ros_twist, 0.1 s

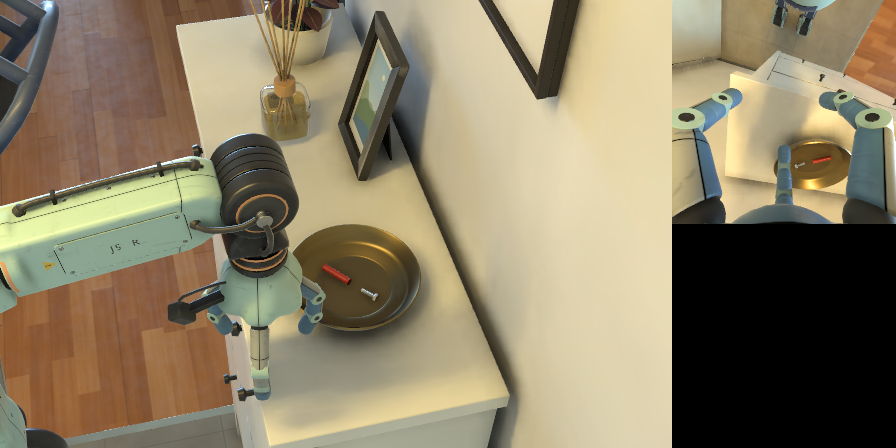R 286 9 70, 0 0 -100, 23 97 0, 93, tips 0 -60 146, 45 26 147, -45 26 147. Camera 204 -622 964, 17 65 -74, 97 -24 1

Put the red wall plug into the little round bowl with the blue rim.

twist: {linear: {x: 0.073, y: 0.070, z: -0.011}, angular: {x: -0.05, y: 0.01, z: -0.36}}
gripper: {position: 0.074}
thumb: {thumb_x: 0.000, thumb_y: 0.034, thumb_z: 0.000}
index: {index_x: -0.033, index_y: -0.019, index_z: -0.050}
middle: {middle_x: 0.033, middle_y: -0.019, middle_z: -0.050}
